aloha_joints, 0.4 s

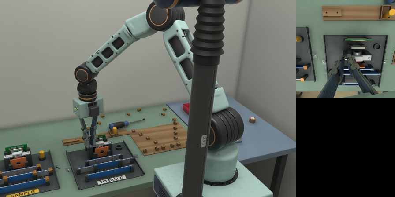R joints -15 36 25 103 -20 46 -145, 438 278 81, 0 0 -100, 26 -97 0, 12. Torso joints 382. Base. Camera -694 529 803, 83 -36 -43, -38 -92 3
[-0.270, 0.622, 0.429, 1.794, -0.347, 0.799, -2.530, 0.09, 0.382, 0.000, 0.000, 0.000]

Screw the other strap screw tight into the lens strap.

[-0.199, 0.645, 0.525, 1.793, -0.429, 0.818, -2.855, 0.00, 0.382, 0.000, 0.000, 0.000]
